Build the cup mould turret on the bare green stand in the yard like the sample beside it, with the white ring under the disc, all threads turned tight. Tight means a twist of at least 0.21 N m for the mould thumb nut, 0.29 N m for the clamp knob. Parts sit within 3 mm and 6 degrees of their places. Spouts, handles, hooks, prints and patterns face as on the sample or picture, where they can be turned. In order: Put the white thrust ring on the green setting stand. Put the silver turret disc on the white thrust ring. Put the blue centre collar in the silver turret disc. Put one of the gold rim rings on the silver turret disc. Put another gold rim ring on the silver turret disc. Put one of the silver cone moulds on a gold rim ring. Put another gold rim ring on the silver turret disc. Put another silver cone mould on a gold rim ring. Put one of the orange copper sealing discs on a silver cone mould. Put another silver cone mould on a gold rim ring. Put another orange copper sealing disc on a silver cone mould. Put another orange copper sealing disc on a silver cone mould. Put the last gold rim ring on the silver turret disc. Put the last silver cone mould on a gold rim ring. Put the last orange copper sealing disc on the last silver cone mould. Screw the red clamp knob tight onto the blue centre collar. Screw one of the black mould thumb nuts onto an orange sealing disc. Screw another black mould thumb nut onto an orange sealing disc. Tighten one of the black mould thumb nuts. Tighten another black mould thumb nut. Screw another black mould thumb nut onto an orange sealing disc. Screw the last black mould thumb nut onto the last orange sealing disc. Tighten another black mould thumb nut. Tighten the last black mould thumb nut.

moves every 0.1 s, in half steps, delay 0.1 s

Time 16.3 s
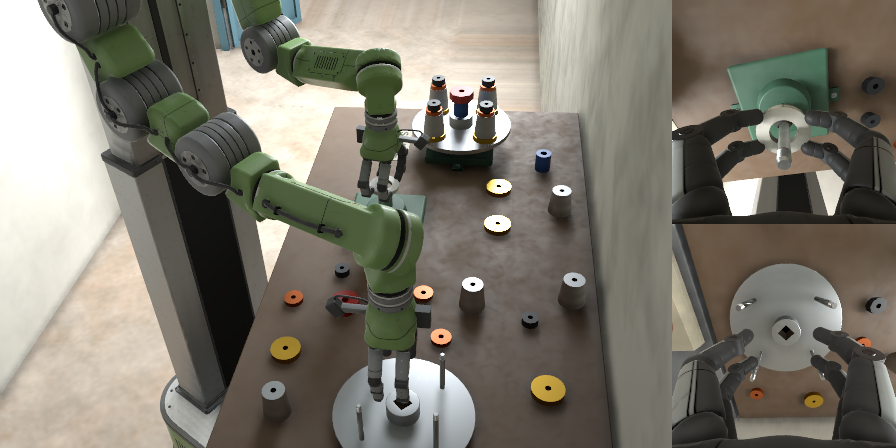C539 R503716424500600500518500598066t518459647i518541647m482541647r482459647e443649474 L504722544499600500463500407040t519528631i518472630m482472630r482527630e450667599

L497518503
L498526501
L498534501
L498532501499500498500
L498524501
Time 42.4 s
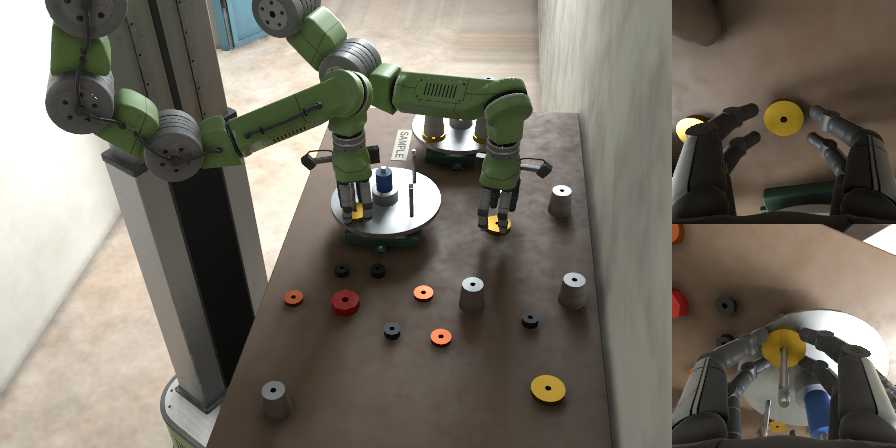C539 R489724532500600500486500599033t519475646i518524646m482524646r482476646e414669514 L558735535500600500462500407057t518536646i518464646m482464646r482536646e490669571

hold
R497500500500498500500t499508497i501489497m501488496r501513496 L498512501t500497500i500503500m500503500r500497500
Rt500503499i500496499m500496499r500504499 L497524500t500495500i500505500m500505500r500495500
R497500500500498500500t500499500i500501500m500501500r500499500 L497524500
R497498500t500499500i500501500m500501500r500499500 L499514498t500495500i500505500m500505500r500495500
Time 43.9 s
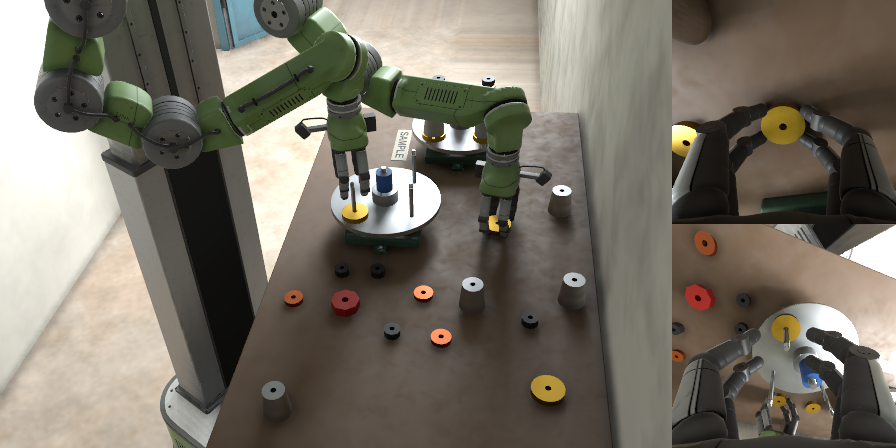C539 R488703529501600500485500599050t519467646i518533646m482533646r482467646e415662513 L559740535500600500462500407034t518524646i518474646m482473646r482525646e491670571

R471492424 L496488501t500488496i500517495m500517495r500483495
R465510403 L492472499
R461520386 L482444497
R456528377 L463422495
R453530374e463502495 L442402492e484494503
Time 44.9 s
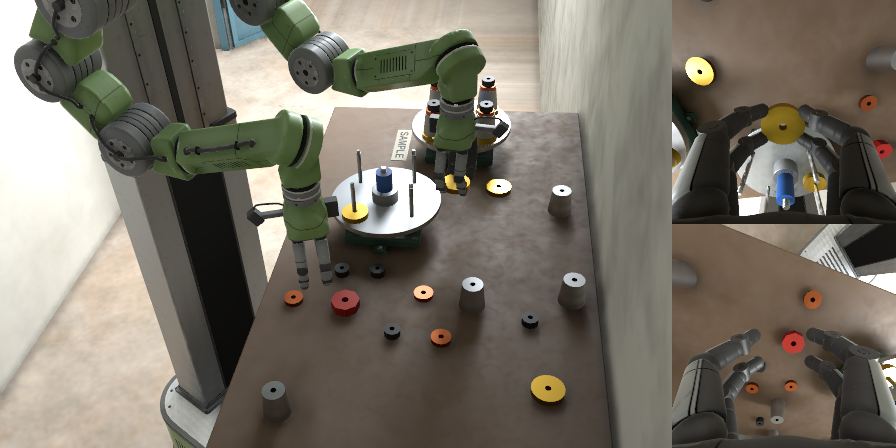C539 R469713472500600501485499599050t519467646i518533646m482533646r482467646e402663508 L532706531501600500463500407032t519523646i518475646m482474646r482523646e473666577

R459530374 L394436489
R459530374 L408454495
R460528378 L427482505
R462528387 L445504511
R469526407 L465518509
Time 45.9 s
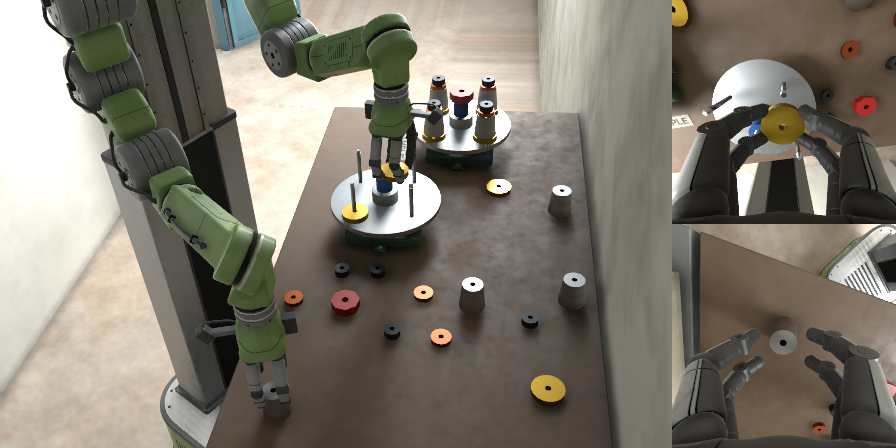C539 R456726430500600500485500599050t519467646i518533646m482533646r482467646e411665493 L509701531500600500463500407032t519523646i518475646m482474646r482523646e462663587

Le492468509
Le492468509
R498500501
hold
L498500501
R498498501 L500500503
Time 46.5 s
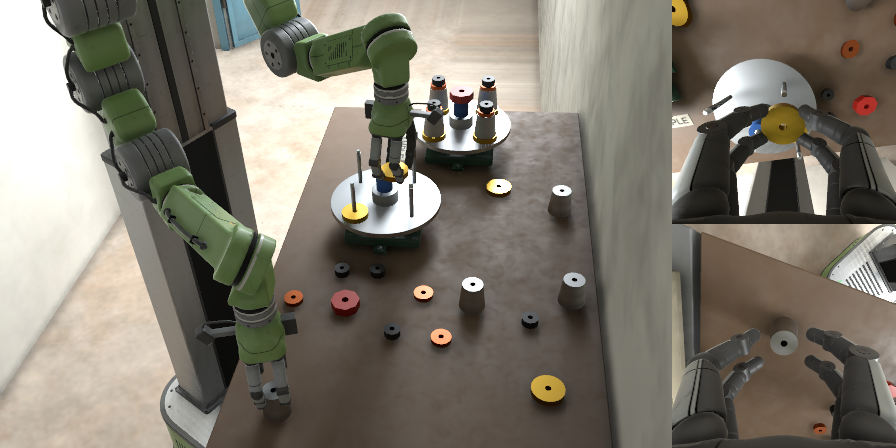C539 R456726430500600500485500599050t519467646i518533646m482533646r482467646e411665493 L509701531500600500463500407032t519523646i518475646m482474646r482523646e462663587

hold
hold
hold
L506500498
L514504495
L526506490e515498481
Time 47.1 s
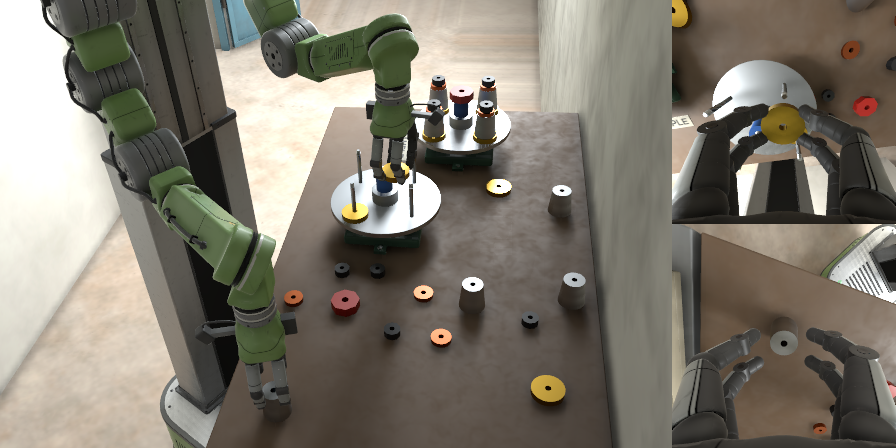C539 R456726430500600500485500599050t519467646i518533646m482533646r482467646e411665493 L510701531500600500463500407032t519523646i518475646m482474646r482523646e463664586

Re500500500 L532508488e517492480
L526506488e517492483
L517506493e509498489
L507506499e503502497
L501510502e498506501
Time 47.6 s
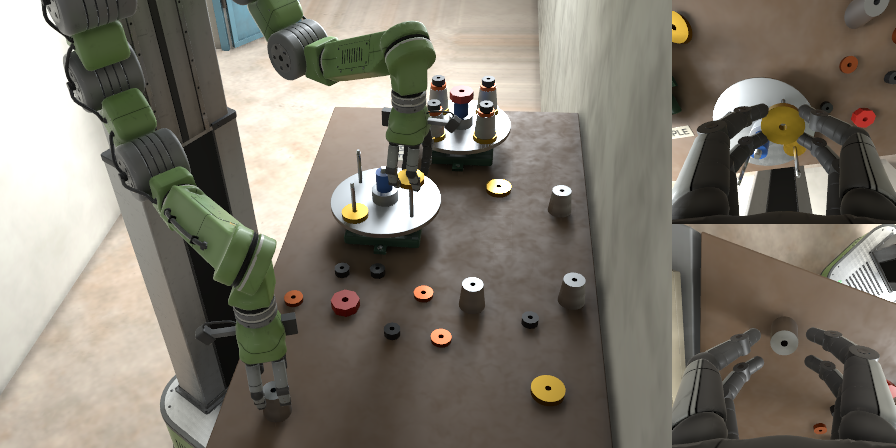C539 R456726430500600500485500599050t519467646i518533646m482533646r482467646e411665493 L516704528500600500463500407032t519523646i518475646m482474646r482523646e466663582

L497516503e497508503
L498524501
L498540501
L498556501
L498566501
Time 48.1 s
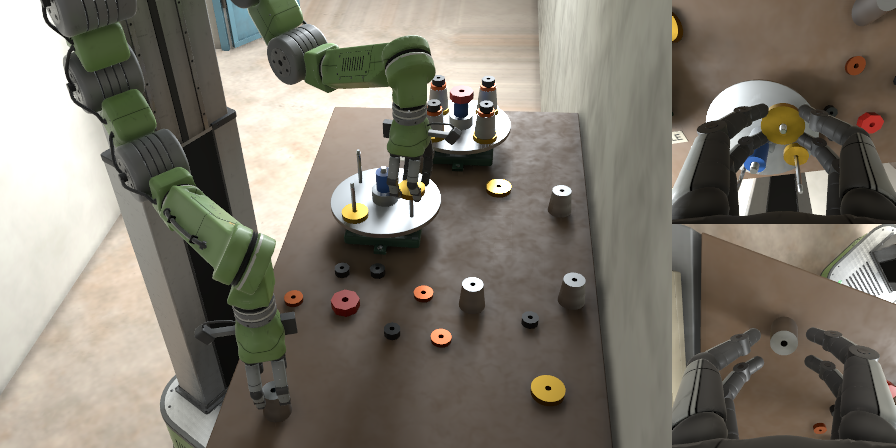C539 R456726430500600500485500599050t519467646i518533646m482533646r482467646e411665493 L516713528500600500463500407032t519523646i518475646m482474646r482523646e465667583

L498566501
L498550501
L498532501
L498512501
hold
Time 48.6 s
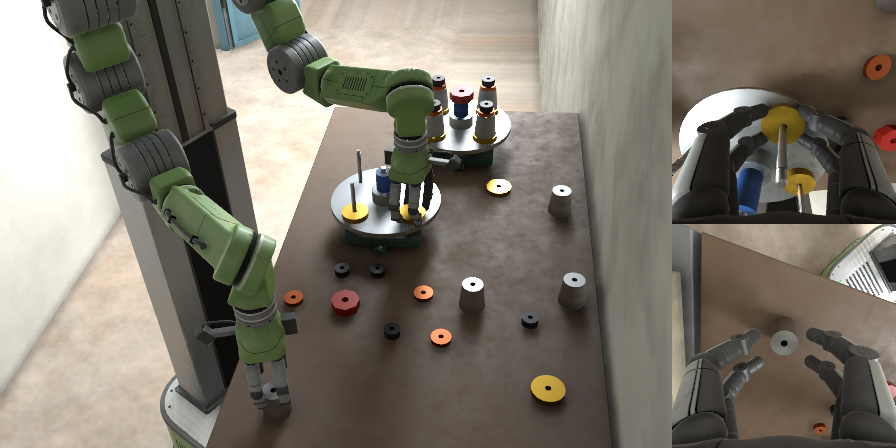C539 R456726430500600500485500599050t519467646i518533646m482533646r482467646e411665493 L516724528500600500463500407032t519523646i518475646m482474646r482523646e464671584

L498500504
hold
R498502501t499502500i500498500m500498500r500502500 L500502503t500492498i500512497m500513497r500488497
R498514501t499504500i500496500m500496500r500505500 L498500501500498500500t500497499i500504499m500504499r500496499
R500530503t500504500m500496500 Lt500501500i500499500m500499500r500501500
R501544502t500504500i500496500m500496500r500505500 L498500501500498500500t500501500i500499500m500499500r500501500
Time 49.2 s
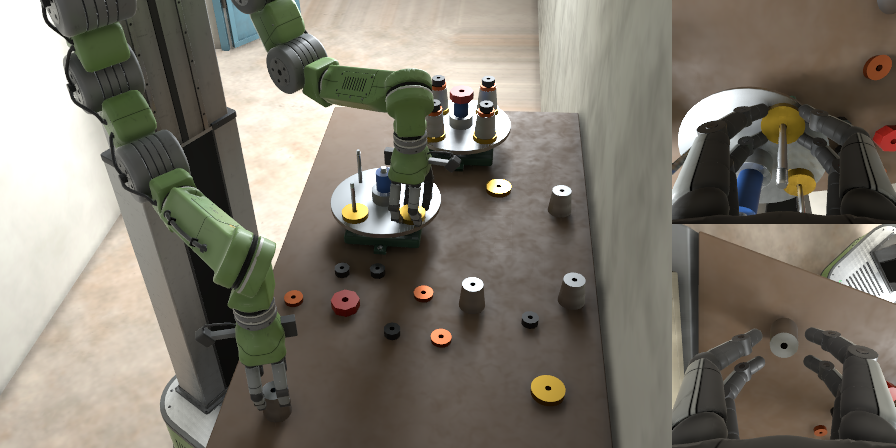C539 R456729430500600500485500599044t518470646i518530646m482530646r482470646e411666493 L516724528500600500464500407034t519524646i518474646m482473646r482524646e464671584

R500548500t500504500i500496500m500496500r500505500 Lt500502500i500498500m500498500r500502500
R498542501t500504500i500496500m500496500r500505500 L500498503t500502500i500498500m500498500r500502500
R498528501t500504500i500496500m500496500r500505500 L500494503t500507500i500494500m500494500r500507500
R500512503t500504500i500496500m500496500r500505500 L503486503500496500500t500510500i500489500m500490500r500512500
Rt500504500i500496500m500496500r500504500 L508476503499492498500t500509500i500492500m500493500r500510500
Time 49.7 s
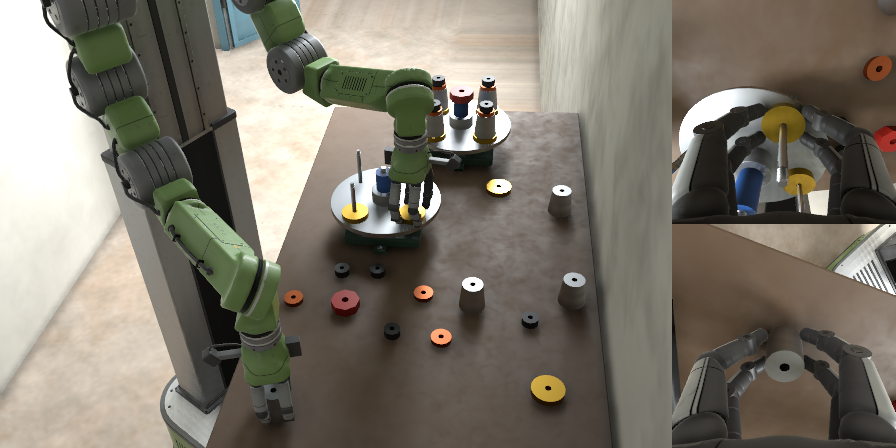C539 R456738430500600500485500599033t518476646i518525646m482525646r482477646e411669493 L516723528500600500465500406047t519531646i518468646m482467646r482531646e464671584

R497500503t500504500i500496500m500496500r500504500 L528472507499480498500r500506500
Rt500499500i500496500m500496500r500501500 L550476512500466500500
R498500501t500499500i500501500m500496500r500499500 L578492522500446500500
Rt500504499i500495499m500495499r500506498 L598508533500430500500
Rt500509497i500489496m500490496r500513496 L607520549500416500500
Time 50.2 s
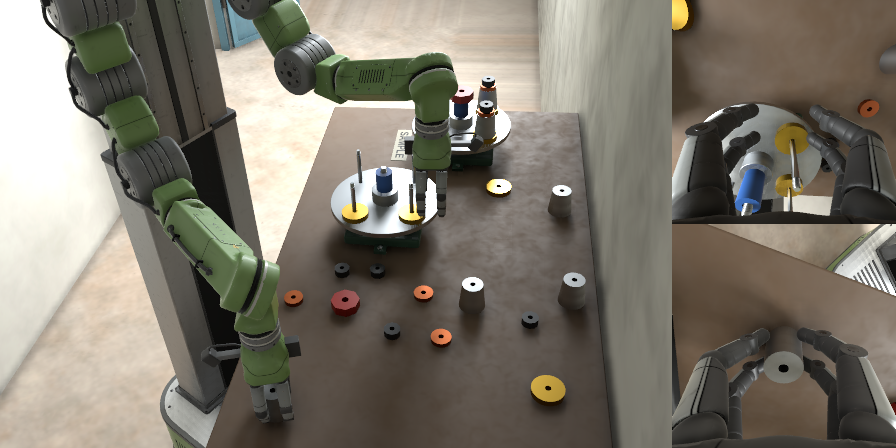C539 R456738430500600500485500599030t518477646i518523646m482520646r482478646e411669493 L531720532500600500501500400056t519536646i518464646m482463646r482537646e471670579

Ri500488496 L609526564500408500500
Rt500507498m500490497 L604530579502404499500
R500496503t500507498i500488496 L595530590502404499500
R498486504 L580530597500410497500
R500472506m500491497r500511497 L565532598500418497500
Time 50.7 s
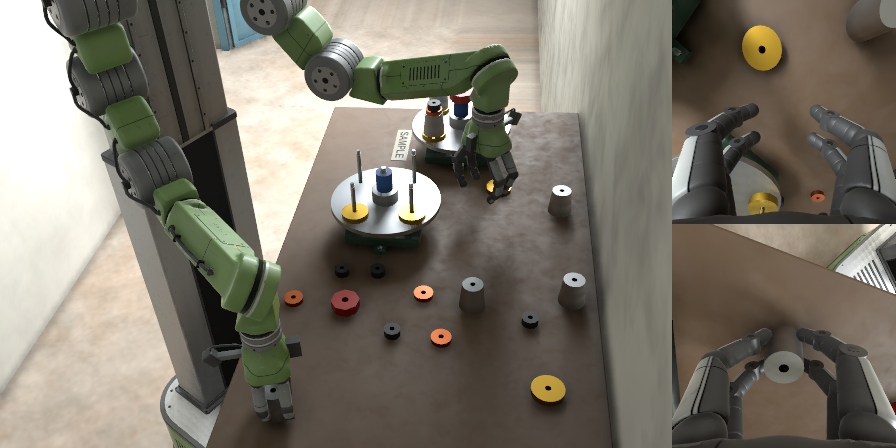C539 R456738430500600500485500599026t519480646i518521646m482519646r482481646e411669493 L557727552499600499573500432056t519536646i518464646m482463646r482537646e484672578

R503452516t499508498 L544534584502436499500
R509432532i500487496m500490496r500511496 L527532561502454499500
R518418556t499509497i500485495m500489496r500513495 L513528536502474499500
R525414580t500510496i500484494m500487495r500514494 L505522517500488497500
R529420597i500484495r500514495 L500512506
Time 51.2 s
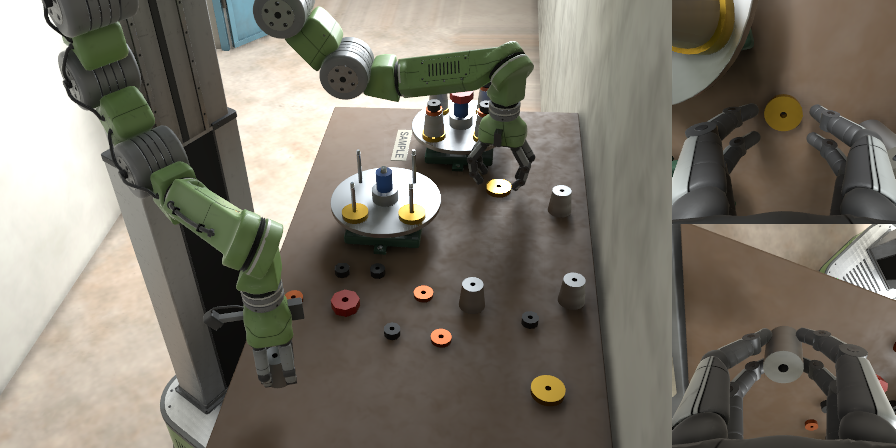C539 R459721441500600499485501599025t519480646i518521646m482518645r482481646e408665500 L564735566500600499593500463056t519536646i518464646m482463646r482537646e488673580

R533426607
R535436613 L498498501502500499500
R538446616e483476526 Le500502500
R539456620
R540462624 L499498498
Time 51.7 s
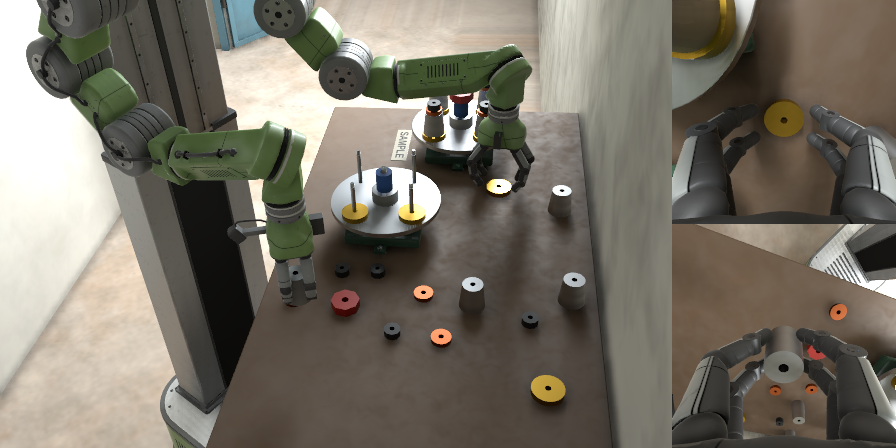C539 R468706469500600499485501599025t519480646i518521646m482518645r482482646e403660508 L564736566500600500593500463056t519536646i518464646m482463646r482537646e488674580

R539470626
R539474626
R540478627
R541478629e525490504 Le500502500
R540480627e534486508
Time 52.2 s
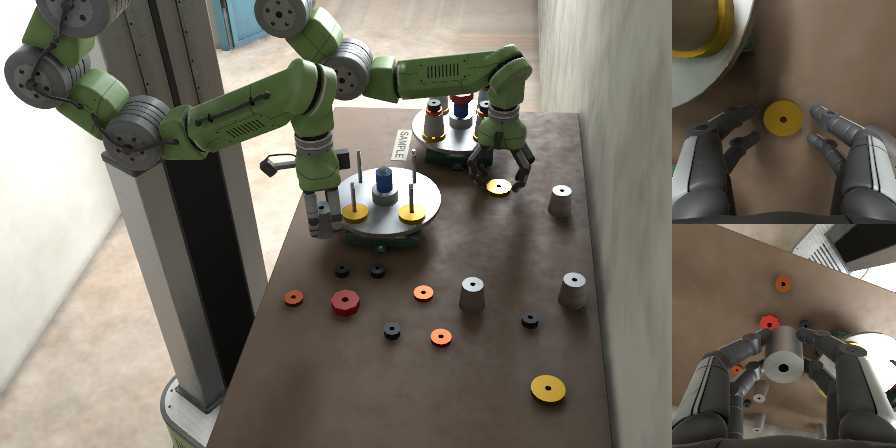C539 R479699501500600499485501599025t519480646i518521646m482518645r482482646e405659509 L564736566500600500593500463056t519536646i518464646m482463646r482537646e488674580

R539478626e539480511 Le500500500
R535480616e542480514 Le500502500
R529486600
R521502575
R515516553
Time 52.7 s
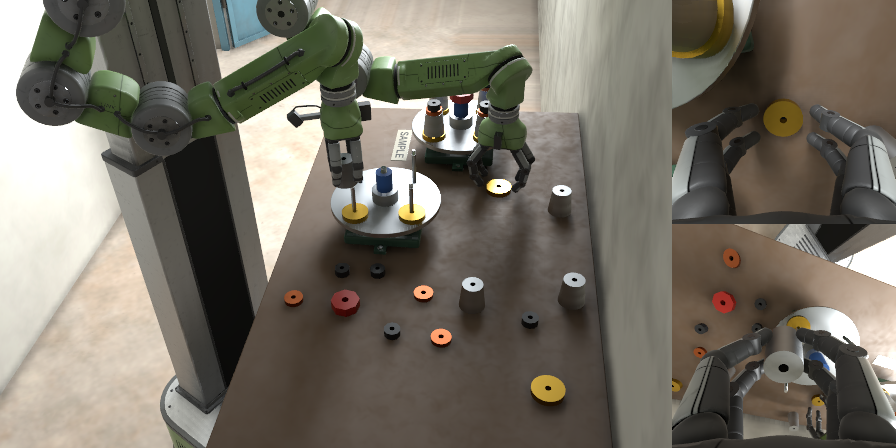C539 R487696528500600499485501599025t519480646i518521646m482518645r482482646e415656513 L564736566500600500593500463056t519536646i518464646m482463646r482537646e488674580

R508522530
R502518514
R498510504t499509497i501484494m501488496r501513495
hold
hold
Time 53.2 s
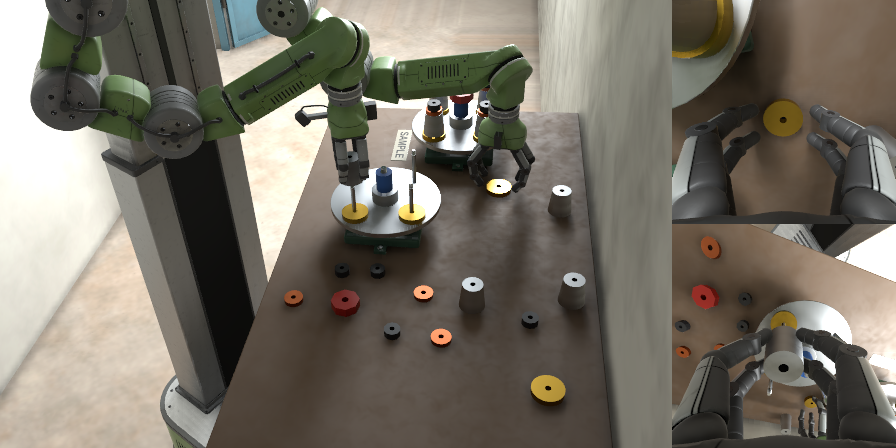C539 R489701532500600500485500599025t519480646i518521646m482518645r482482646e416658514 L564736566500600500593500463056t519536646i518464646m482463646r482537646e488674580

hold
Ri501484495m501488496r501513496
Ri501484495m501488496r501513496
Ri501484495m501488496r501513496
R496498498i501484494m501488496r501513495 L497496500
Ri501484494m501488496r501513495
Ri501484494m501488496r501513495
Ri501484494m501488495r501513495
Ri502484494m502488495r502513495
R497502500i502484494m502488495r502513495 Le502514499
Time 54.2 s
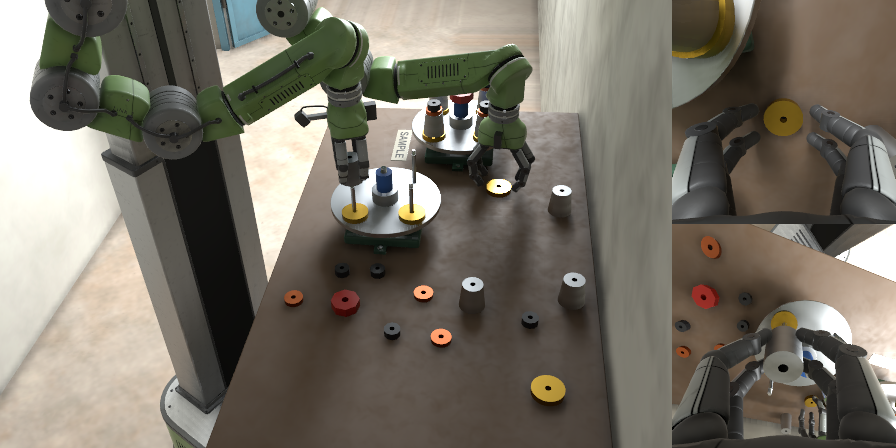C539 R489701532500600500485500599025t519480646i518521646m482518645r482481646e416658514 L564735566500600500593500463056t519536646i518464646m482463646r482537646e488674580

R498510501t499510496i502484494m502489496r502513495
R496516501i502484494m502489496r502513495
R497516500i502484494m502489496r502513495
R497524500i502485495m502489496r502513495
R497536500i502485495m502489496r502513495
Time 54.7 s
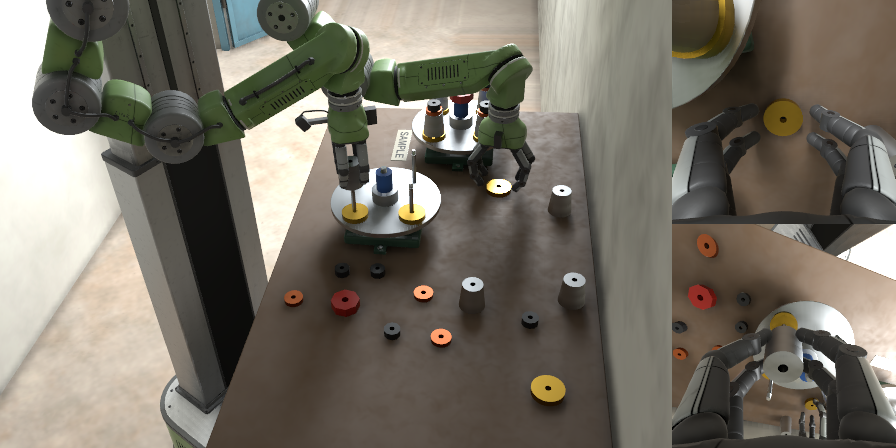C539 R489704532500600500485500599025t519480646i518521646m482518645r482481646e416662514 L564735566500600500593500463056t519536646i518464646m482463646r482537646e488676580

R497550500i502484494m502489496r502513495
R497562500i502484494m502489496r502513495
R497558500i502484494m502489496r502513495
R497542500i502485495m502489496r502513495
R497522500i502485495m502489496r502513495
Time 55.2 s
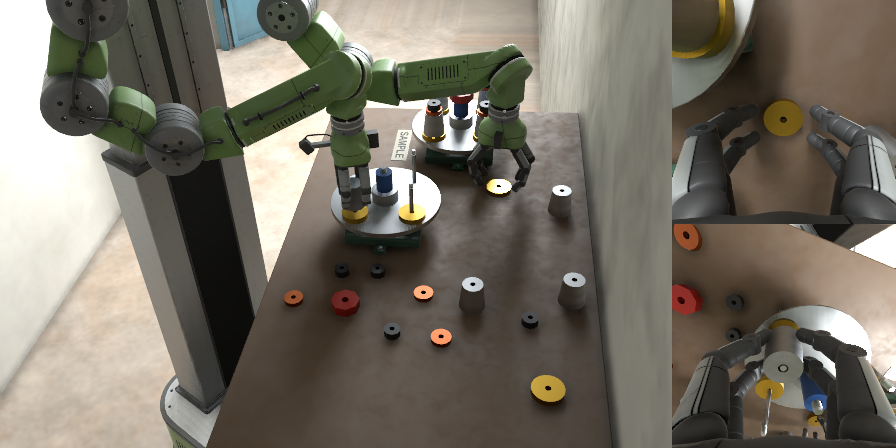C539 R489718532500600500485500599025t519480646i518521646m482518645r482481646e415668514 L564736566500600500593500463056t519536646i518464646m482463646r482537646e488676580

Ri502485494m502489496r502513495
Ri502484494m502489496r502513495
Ri502484495m502489496r502513496
Ri502484495m502489496r502513495
Ri502484495m502489496r502513495
Ri502484494m502489496r502513495
R497500500t499509497i502485495m502490496r502512496 Lt500499500i500501500m500501500r500499500
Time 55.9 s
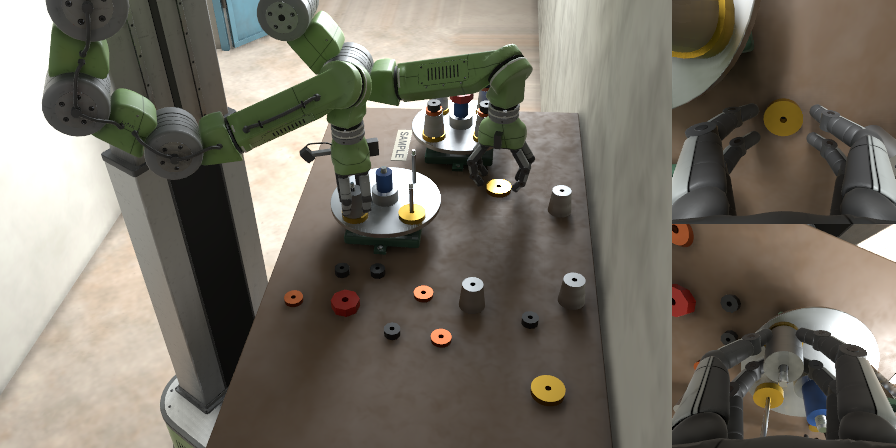C539 R489720532500600500485500599025t519480646i518521646m482518645r482482646e414668514 L564736566500600500593500463056t519536646i518464646m482463646r482537646e488676580

Rt499504499i501493498m501495499r501505499 L496508498t500495500i500505500m500505500r500495500
Rt500499500i500500501m500501500r500499500 L496522498
R497498500500498500500t500499500i500501500 L496524498t500495500r500495500
Rt500498500i500502500m500502500r500498500 L497516500t500495500i500504500m500504500r500495500
R497498500t500498500m500502500r500498500 L497506500t500495500i500504500m500504500r500495500
R497494500t500496500i500504500m500504500r500496500 Lt500495500i500504500m500505500r500495500
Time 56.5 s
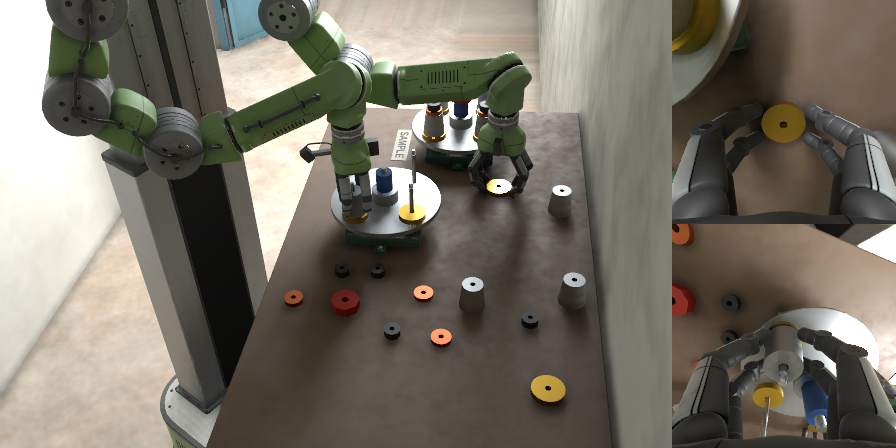C539 R489720532500600500485500599030t519478646i518524646m482520646r482479646e414668514 L564740566500600500593500463044t519529646i518469646m482469646r482530646e488677580

R497486500t499493500i500506500m500508500r500491500 Lt500495500i500504500r500496500
R497474500i500505500 Lt500495500i500504500m500504500r500496500
R497452500t499497500r500495500 Lt500501500i500504500m500504500r500496500
R497430500 Li500504500m500504500r500496500
R492426491 Li500499500m500499500r500496500
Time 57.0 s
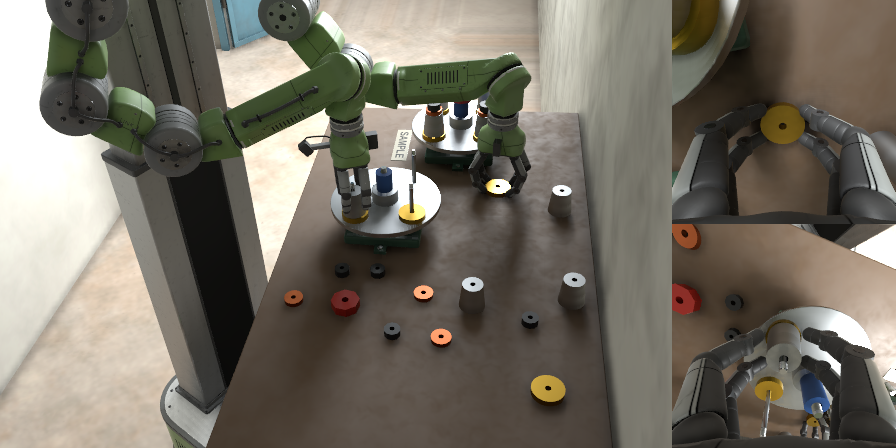C539 R488712532500600500485500599042t518471646i518529646m482528646r482471646e415665514 L564740566500600500593500463036t519525647i518474646m482473646r482525646e488677580

R483438478 Lt500496499i500503499m500504499r500496499
R468464461 Lt500490497i500510497m500510497r500490497
R457490445 Lt500487496i500517495m500517495r500484495
R446524433 L496492498t500489497r500484495
R444552427 L495478497
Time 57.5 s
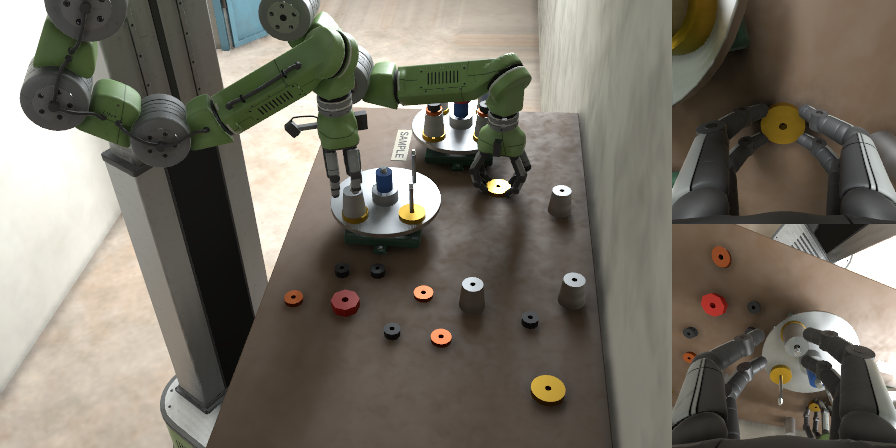C539 R482702523501600500485500599043t518471646i518529646m482528646r482471646e407662511 L564740566500600500593500463030t519522646i518476646m482475646r482523646e488677580

R438574421498502501500 L488452489500498500500
R433584415e425524499 L479430479500496500500
R431586412e427516508 L462414459500492500500e495492497
R433582415 L444406440500488500500
R442574428 L429410422500484500500
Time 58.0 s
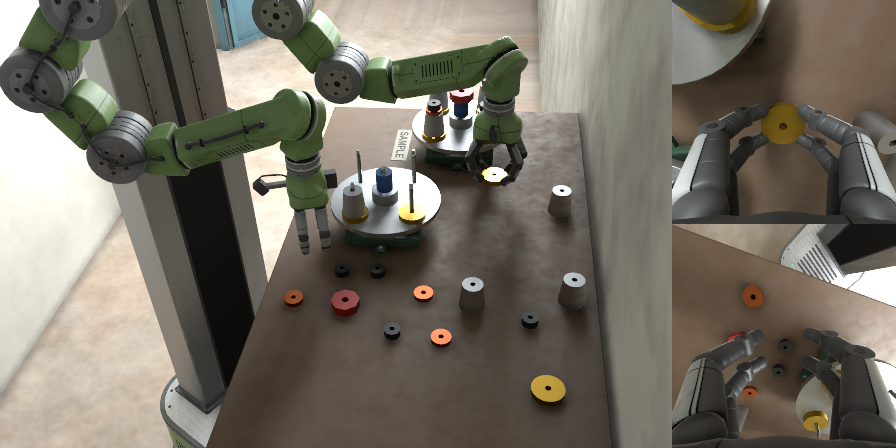C539 R467722502500600500485500599043t518471646i518529646m482528646r482471646e389668511 L558725560500600500594500467030t519522646i518476646m482475646r482522646e484676579

R457564445 L421418413500484500500
R474550467 L417432408498482501500
R488534484 L414442405498480501500
R496518495 L416454411500482503500
R497506500 L423462424500484503500
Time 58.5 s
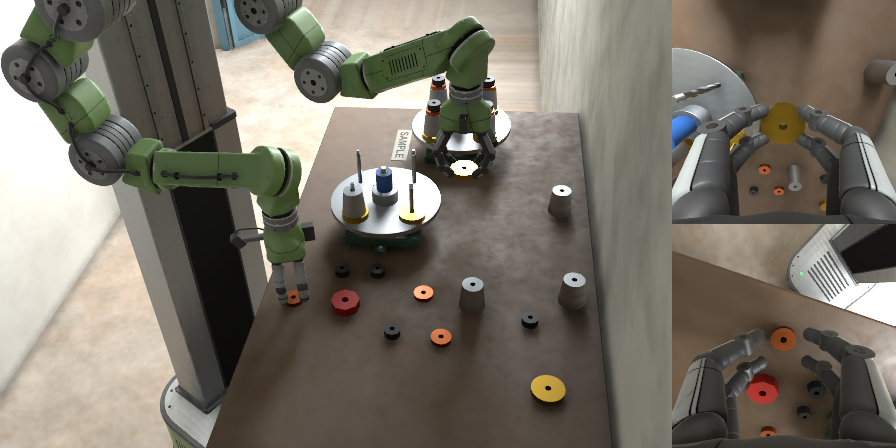C539 R459735491500600500485500599043t518471646i518529646m482528646r482471646e385670514 L538708538501600500598499482030t519522646i518476646m482475646r482522646e476671576

L431470454498486501500
L436474487498488501500
L432478525498488501500
L421480556498486501500
L410484579498484501500
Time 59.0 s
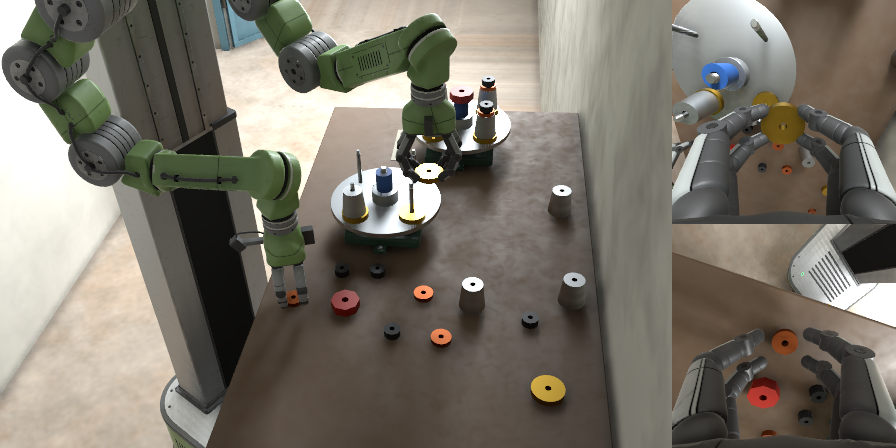C539 R459736491500600500485500599043t518471646i518529646m482528646r482471646e385670514 L521701533501600500600499494030t519522646i518476646m482475646r482522646e465666583

L402484591500482503500
L403486590501480502500
L411486581501482502500
Re500502500 L428500566501486502500e422456574
L447514549501490502500e438468557
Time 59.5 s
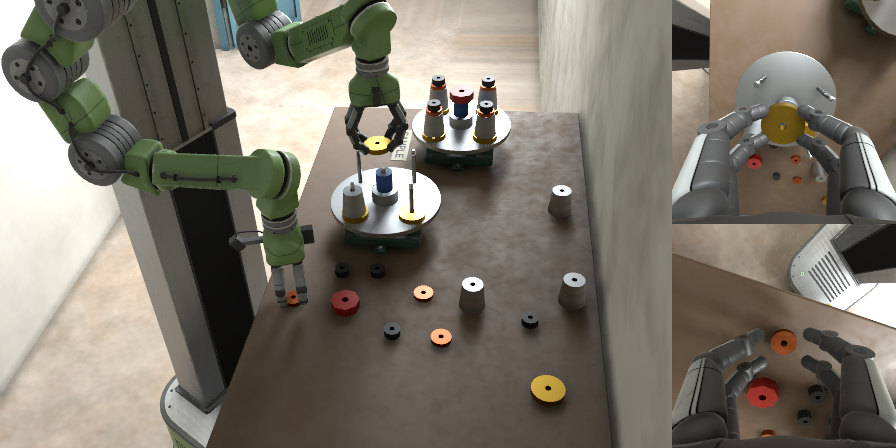C539 R458736491500600500485500599043t518471646i518529646m482528646r482471646e385670514 L498697553501600499600499510030t519522646i518476646m482475646r482522646e443661604

Re500496500 L467524529501492502500e464496535
Re500490500 L483524515e486522515
L494514505
L498508501
hold
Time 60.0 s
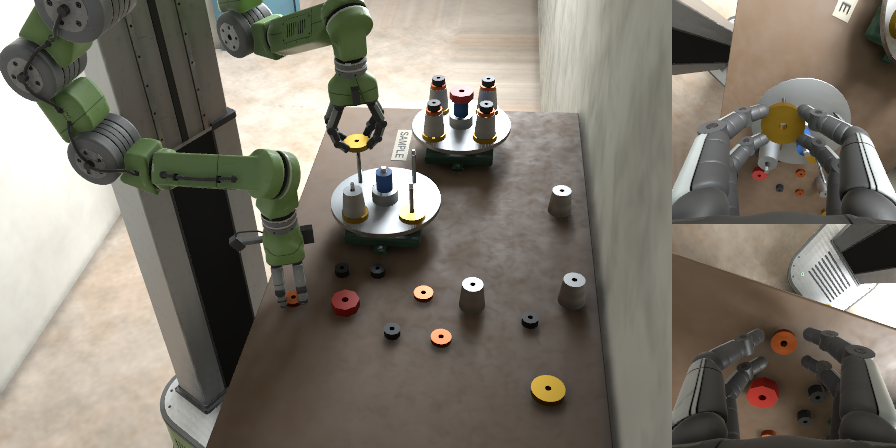C539 R459736491500600500485500599043t518471646i518529646m482528646r482471646e385669514 L492702559500600500599500514030t519522646i518476646m482475646r482522646e437662609

hold
hold
hold
L500500500
R503500500 L500502500
hold
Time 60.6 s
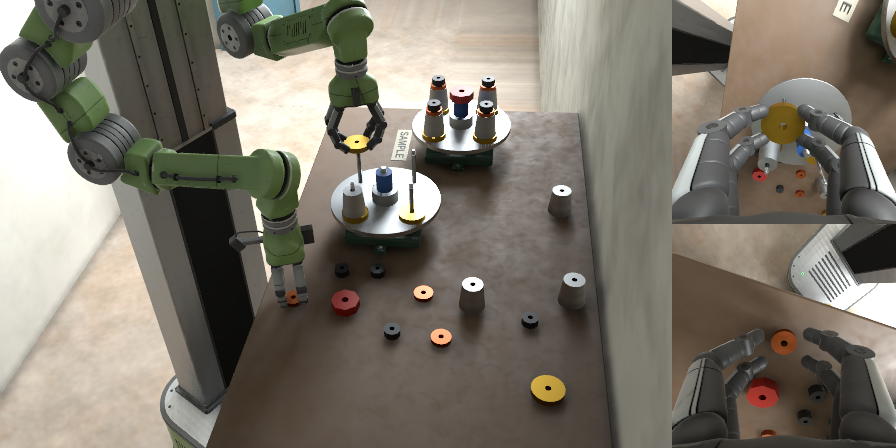C539 R459736491500600499485501599043t518471646i518529646m482528646r482471646e385669514 L492702559500600500599500514030t519522646i518476646m482475646r482522646e438662609

hold
hold
L501504502
L501512502
L501516502
L500516500
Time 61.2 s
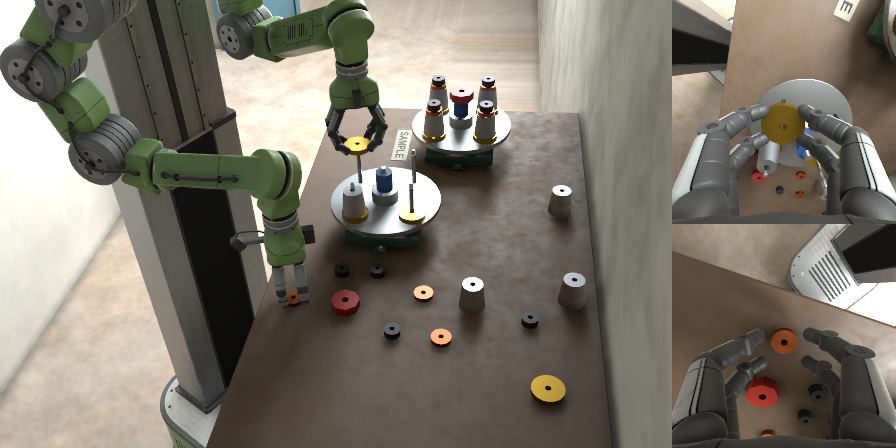C539 R459736491500600499485501599043t518471646i518529646m482528646r482471646e385670514 L492704559500600500599500514030t519522646i518476646m482475646r482522646e437664609

L500522500500502500500
L501530502500504500500
L501546502
L501558502
L500562500
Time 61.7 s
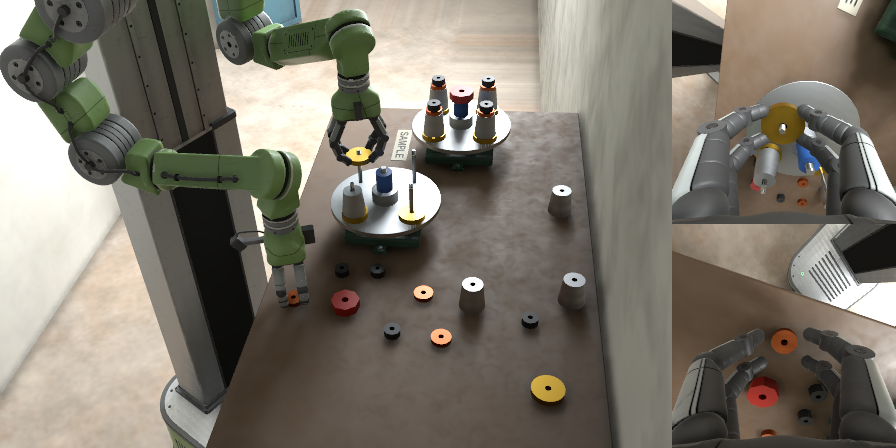C539 R459736491500600499485501599043t518471646i518529646m482528646r482471646e385670514 L492713559500600500599500512030t519521646i518476646m482475646r482522646e436668609

L500556500
L498542501
L498526501
hold
hold
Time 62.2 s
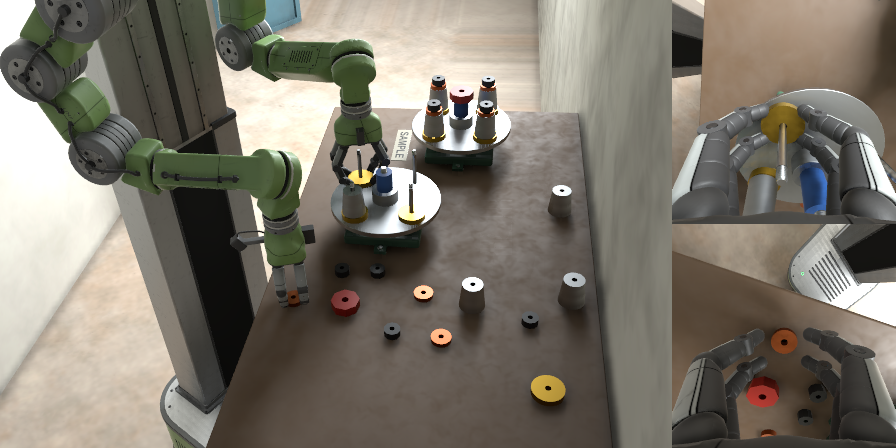C539 R459736491500600499485501599043t518471646i518529646m482528646r482471646e385669514 L492724559500600500599500512030t519521646i518476646m482475646r482522646e435670610

hold
R500514500t500502500i500497500m500499500r500502500 L500502500t499493498i501511497m501511497r501489497
R500526500t500504500i500495500m500496500r500504500 L500500500500498500500t500498499i500504499m500504499r500496499
R498524501 Lt500501500i500499500m500499500r500501500
R498514501t500504500i500495500r500504500 Lt500501500i500499500m500499500r500501500
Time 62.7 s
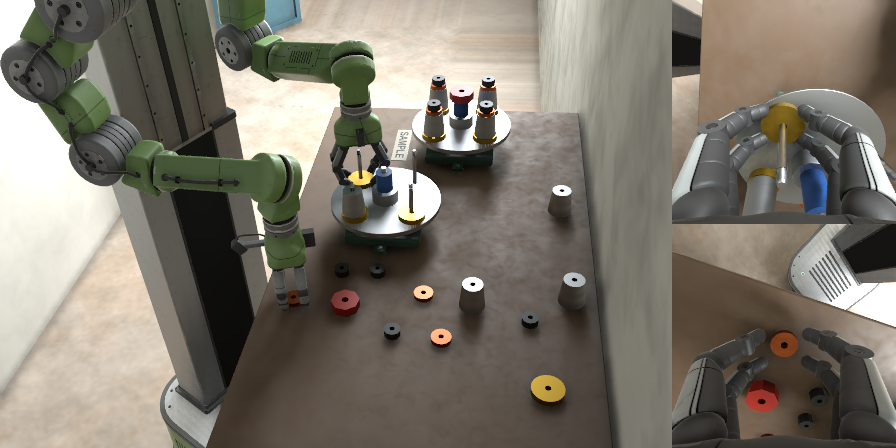C539 R459739491500600499485501599037t518474646i518526646m482526646r482473646e386671514 L492724559500600500599500513031t519522646i518475646m482475646r482523646e435670610

Rt500504500i500495500m500496500r500504500 L500498500t500502500i500498500m500498500r500502500
Rt500504500r500504500 L500494500t500502500i500498500m500498500r500502500
Rt500504500i500495500m500497500r500504500 L500484500t500507500i500494500m500494500r500506500
Rt500504500i500495500m500497500r500504500 L500470500t499509500i500492500m500491500r500509500
Rt500504500m500497500r500504500 L500446500i500494501m500494501
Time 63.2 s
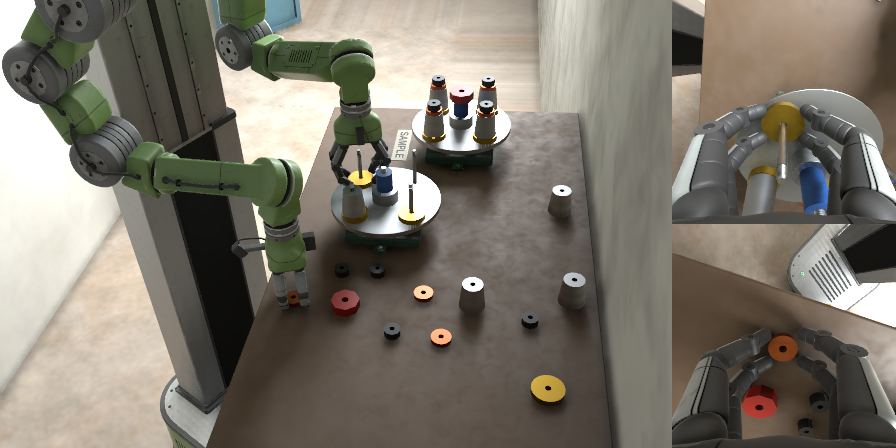C539 R459740492500600500485500599026t518480646i518522646m482522646r482479646e386671514 L492722560500600500599500513041t519528646i518471646m482470646r482527646e435669610

Rt500504500i500496500m500497500r500504500 L502426499i500497501m500498501r500504501
Rt500504500i500496500m500497500r500504500 L503418495t500501501
Rt500504500i500496500m500497500r500504500 L511426488500496500500
Rt500504500i500496500m500497500r500504500 L526448475500492500500
Rt500504500i500496500m500497500r500504500 L545472458501486502500
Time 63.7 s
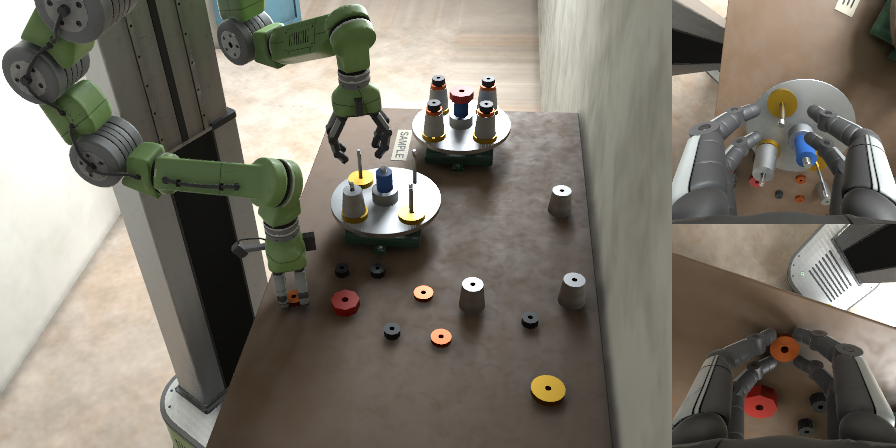C539 R459740492500600500485500599016t518485646i518517646m482518646r482484646e386671514 L494704558501600500599499515051t519533647i518466647m482466647r482533647e440665606

Rt500504500i500496500m500501500r500499500 L568488438501480502500
Rt500505500i500495500e500502500 L586494422500476500500e586498422
Rt500505500i500495500e500504500 L599496413499472498500e592488417
Rt500505500i500495500 L601496412499470498500
R500490500t500505500i500495500 L594498420499472498500
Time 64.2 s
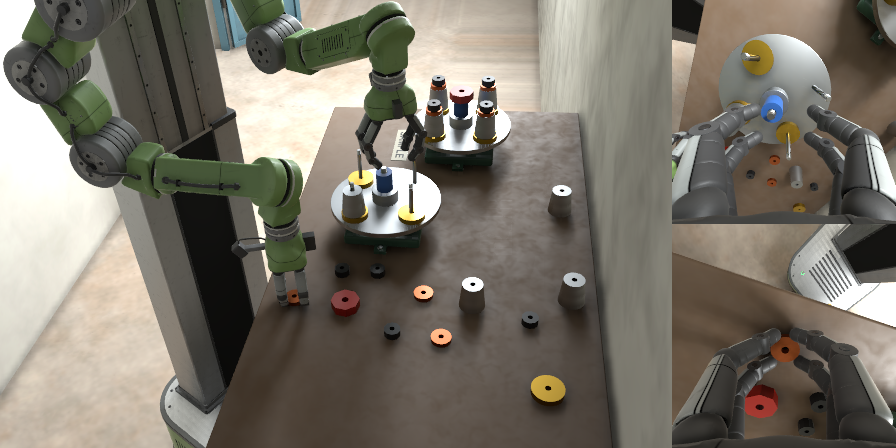C539 R459740492500600499485500599007t518491647i518513647m482519646r482483647e386671514 L513702541499600501594500534051t519533647i518466647m482466647r482533647e462663586

R501474504t500505500i500494500m500501500 L582500433499476498500
R510448515502500499500t500501499i500494499 L573508462499480498500
R518426527i500494499 L571516490497482497500
R531408547t500504498i500495498m500495499r500505499 L585528515497480497500
R544400565t500503500i500498500m500498500r500502500 L604536528499476498500
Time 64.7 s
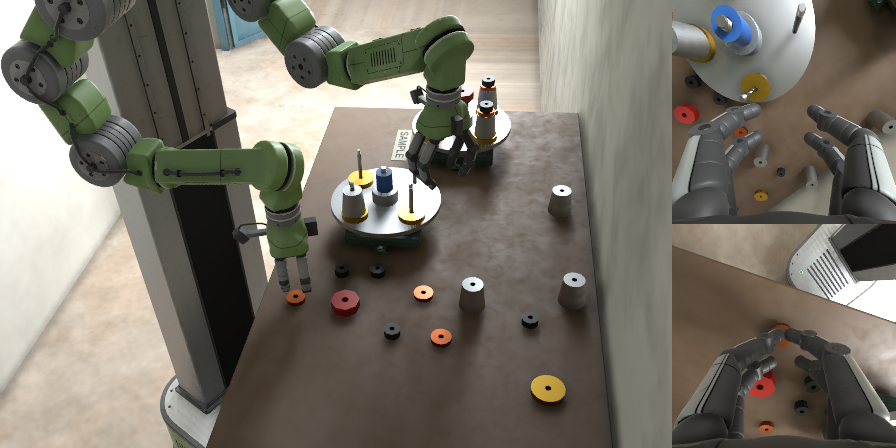C539 R462728495501600500485500599000t518493647i518507647m482520646r482483646e387668512 L534704529499600500586500551051t519533647i518466647m482466647r482533647e478665574

R558404582501502502500i500497500m500496500r500504500 L620542536499472498500
R566414591501502502500i500497500m500497501r500504501 L627544538499472498500
R569420594m500496500r500504500 L628546539500472497500
R568426592m500495500r500505500 L627544538500470497500
R557436583m500495500r500505500 L621542538499470496500
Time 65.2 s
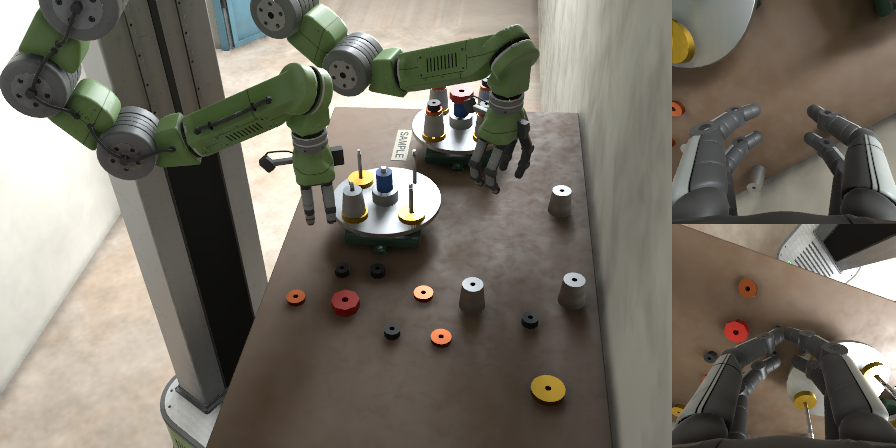C539 R477706516500600499486501599000t518494648i518507648m482515647r482489647e405662510 L565715538498600500571501570051t519533647i518466647m482466647r482533647e499666569

R545452570m500495500r500505500e561464515 L613538534499474496500
R533482553m500495500r500505500e544474514 L592534529499478496500
R527508540m500495500 L569528521499482496500
R515522524m500495500 L542524514500488497500
R506520510t500503499i500496498m500498499r500502499 L524516506
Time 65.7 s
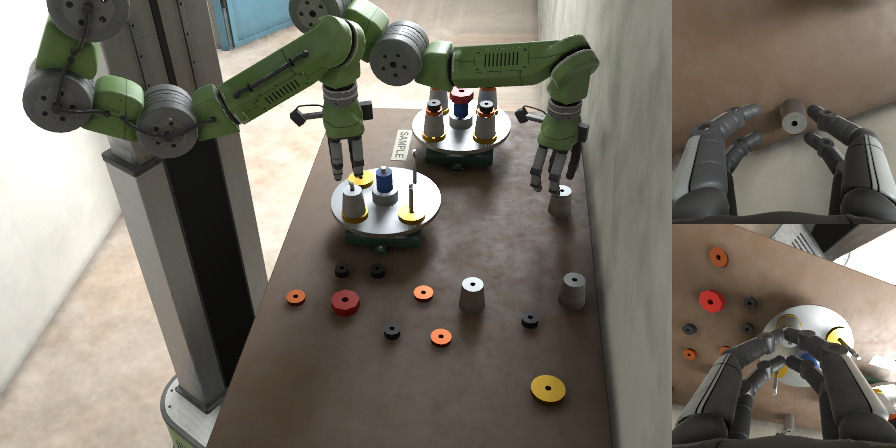C539 R488700531500600500486500599000t518494648i518507648m482509647r482494647e416658514 L589724545499600500556501583051t519533647i518466647m482466647r482533647e516660568

R498514501t500505498i500492497m500496498r500506498 L507512502500498497500
hold
R497498500m500496498r500506498 L496498501
Ri500493497r500505498
Rr500504498
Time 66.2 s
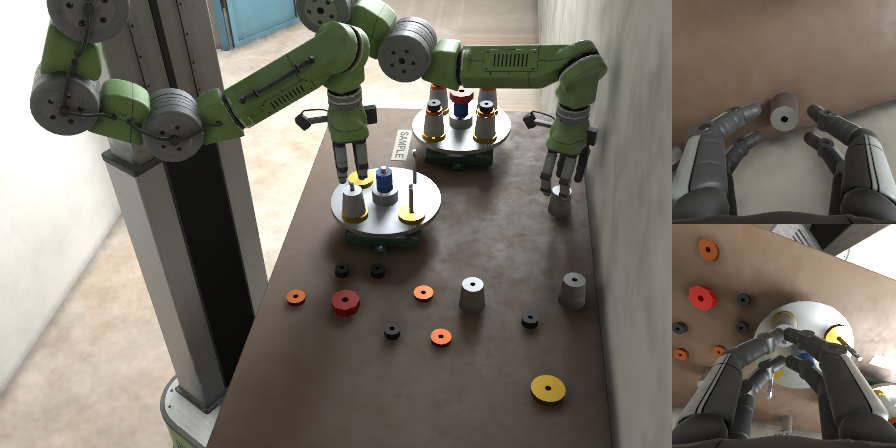C539 R488702532500600500486500599000t518494647i518506648m482508647r482496647e416660514 L591726546500600500554500584051t519533647i518466647m482466647r482533647e517660569

Rt500504498i500494497
hold
R496498498
Rt500504498i500493497m500495498r500505498
hold
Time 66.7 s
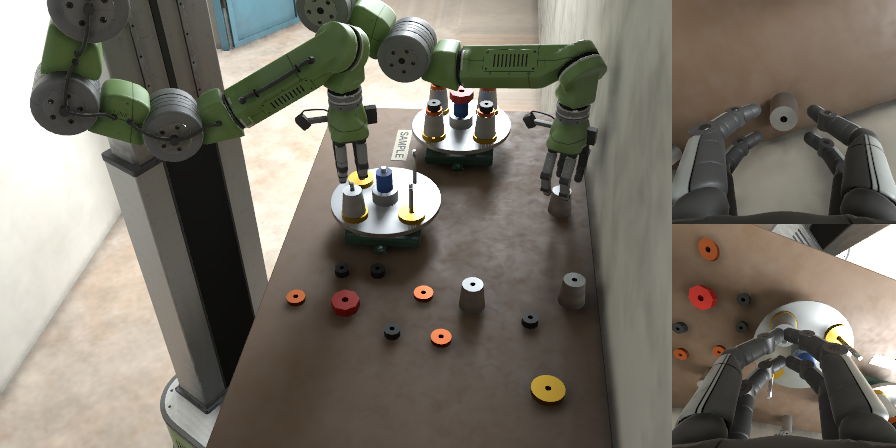C539 R489702532500600500486500599000t518494647i518506647m482508646r482496647e416660514 L591726546500600500554500584051t519533647i518466647m482466647r482533647e517660569

Ri500494497
Rt500504498
R499498496500502500500t500501498i500497498m500498498r500502498 L497506500t500494500i500505500m500505500r500494500
R505496488t500491500i500507500m500507500r500492500 L497522500
R516494473500504500500t500480500i500519500m500516500r500480500 L497538500t500494500i500505500m500505500r500494500
R530496455500506500500t500479500i500522500m500519500r500478500 L497546500t500494500i500506500m500505500r500494500
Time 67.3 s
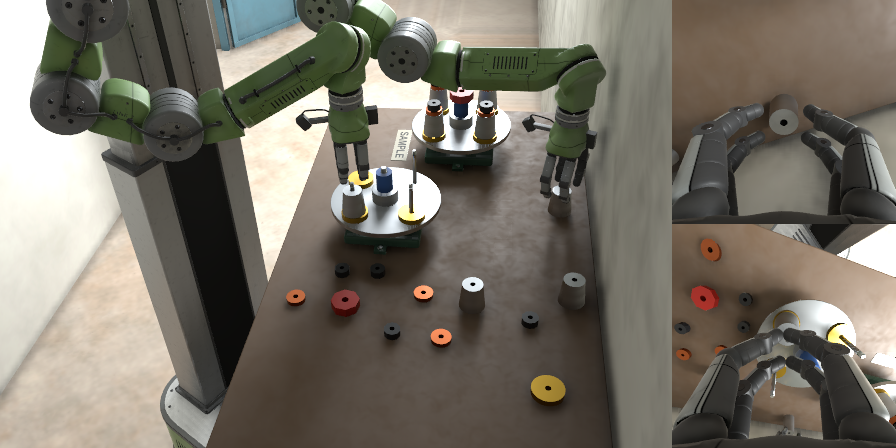C539 R490702529500600500488500599011t518486647i518512647m482514646r482489646e417659514 L591730546500600500554500584041t519527647i518470647m482471647r482528647e518660568

R542506436500508500500m500514500r500483500 L497544500t500494500i500506500m500505500r500494500
R553520421499508498500 L497534500t500494500i500506500m500505500r500494500
R558536412499510498500i500503500 L497520500t500494500i500506500m500505500r500494500
R560546407499512498500 L497506500t500499500i500506500m500505500r500494500
R560556410499512498500t500501500 L496500498i500506500m500506500r500494500
